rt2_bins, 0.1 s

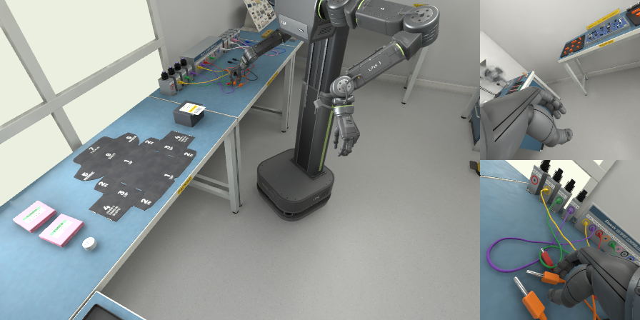R 194 -414 818, 7 4 -100, 50 -87 0, 26, tips 12 20 104, 20 58 106, 5 59 105, -9 34 56, -18 33 50. L 359 559 1032, 8 -2 -100, -29 -96 0, 26, tips 13 -20 104, 20 -59 106, 5 -59 105, -8 -34 56, -18 -33 50. Base. Camera 1002 1028 1677, -36 -64 -68, -85 52 -4

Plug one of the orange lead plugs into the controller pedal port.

0 128 128 127 128 128 128 175 128 128 128 128 128 128 128 128 128 128 128 128 128 128 128 128 128 128 128 128 128 174 128 128 128 128 128 128 128 128 128 128 128 128 128 128 128 128 128 128
